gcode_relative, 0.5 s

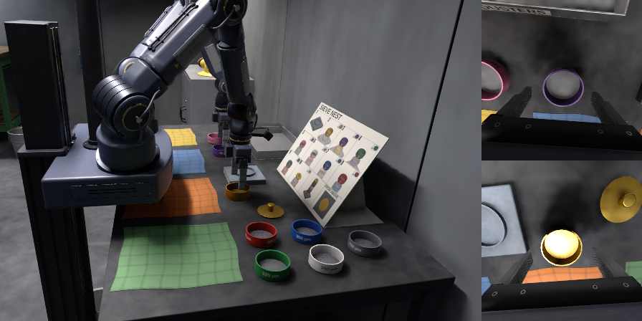R 382 -35 66, -1 0 -100, 0 -100 0, 102. L 400 348 66, -1 0 -100, 0 -100 0, 102. Base. Camera 133 -1077 552, 22 90 -37, 97 -22 5

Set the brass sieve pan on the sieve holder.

T1 G91 G1 X-0.4 Y-0.6 Z-6.5
T2 G91 G1 X-0.1 Y-1.2 Z-6.0
